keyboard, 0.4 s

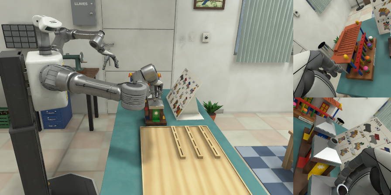R 64 486 1260, 6 100 3, 44 -6 90, 20, tips 15 32 134, 26 66 135, 6 69 135, -11 47 60. L -279 383 1650, 0 100 0, -76 0 -65, 104, tips 9 10 133, 25 -112 135, 6 -113 135, -11 -113 131. Base. Camera 649, 0 36 93, 100 -1 0

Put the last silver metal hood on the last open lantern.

R> z6 thumb 2 -21 5 index 1 9 2 middle 0 13 4
